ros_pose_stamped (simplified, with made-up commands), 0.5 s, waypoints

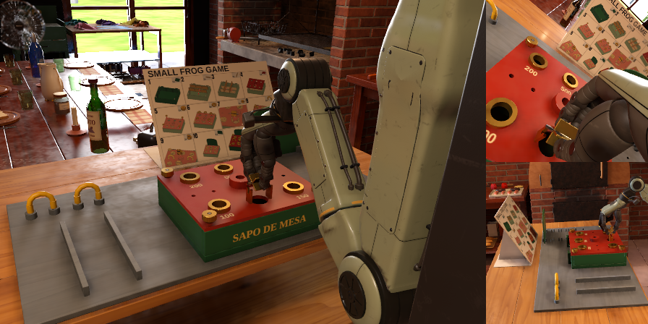R 477 35 139, 0 -4 -100, 99 14 0, 11, tips 19 40 148, 31 69 150, 7 72 149, -14 51 67. Base. Camera -288 308 522, 88 -27 -39, -28 -96 3
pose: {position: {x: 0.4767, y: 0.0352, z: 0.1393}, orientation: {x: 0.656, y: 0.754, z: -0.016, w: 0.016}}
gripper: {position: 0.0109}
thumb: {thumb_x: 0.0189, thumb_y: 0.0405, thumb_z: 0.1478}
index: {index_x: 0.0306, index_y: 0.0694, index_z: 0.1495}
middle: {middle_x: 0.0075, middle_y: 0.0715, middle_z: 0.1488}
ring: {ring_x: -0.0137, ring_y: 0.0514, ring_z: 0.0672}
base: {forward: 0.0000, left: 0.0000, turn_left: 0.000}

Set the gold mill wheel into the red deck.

pose: {position: {x: 0.4765, y: 0.0354, z: 0.1311}, orientation: {x: 0.663, y: 0.748, z: -0.017, w: 0.022}}
gripper: {position: 0.0000}
thumb: {thumb_x: 0.0193, thumb_y: 0.0486, thumb_z: 0.1457}
index: {index_x: 0.0298, index_y: 0.0640, index_z: 0.1480}
middle: {middle_x: 0.0072, middle_y: 0.0674, middle_z: 0.1470}
ring: {ring_x: -0.0137, ring_y: 0.0505, ring_z: 0.0677}
